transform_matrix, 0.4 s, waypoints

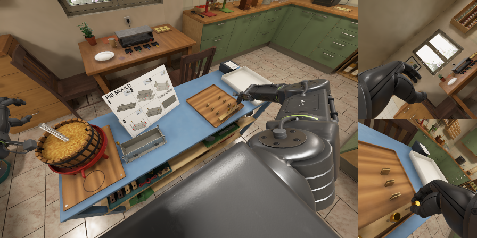R 398 -698 84, 0 0 -100, 60 -80 0, 6, tips 13 30 104, 20 48 106, 5 49 105, -8 34 52, -17 33 48. L 590 258 404, 78 -13 -62, -61 11 -79, 32, tips 13 -17 105, 20 -62 106, 5 -61 105, -8 -34 55, -18 -33 50. Base. Head -31 55. Camera 115 -39 711, 49 -30 -82, -52 -85 0
right matrix: 0.800 0.600 0.000 0.398 0.600 -0.800 0.000 -0.698 0.000 0.000 -1.000 0.084; gripper: 0.006; thumb: 0.013 0.030 0.104; index: 0.020 0.048 0.106; middle: 0.005 0.049 0.105; ring: -0.008 0.034 0.052; little: -0.017 0.033 0.048
left matrix: -0.171 -0.606 0.777 0.590 -0.985 0.109 -0.131 0.258 -0.005 -0.788 -0.616 0.404; gripper: 0.032; thumb: 0.013 -0.017 0.105; index: 0.020 -0.062 0.106; middle: 0.005 -0.061 0.105; ring: -0.008 -0.034 0.055; little: -0.018 -0.033 0.050
base: 0.000 0.000 0.000
head: -0.549 0.953

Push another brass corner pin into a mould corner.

right matrix: 0.800 0.599 0.000 0.398 0.599 -0.800 0.000 -0.697 0.000 0.000 -1.000 0.127; gripper: 0.000; thumb: 0.015 0.045 0.098; index: 0.018 0.040 0.103; middle: 0.004 0.042 0.102; ring: -0.008 0.034 0.049; little: -0.017 0.033 0.044
left index: 0.019 -0.063 0.105; little: -0.017 -0.033 0.050
head: -0.547 0.954
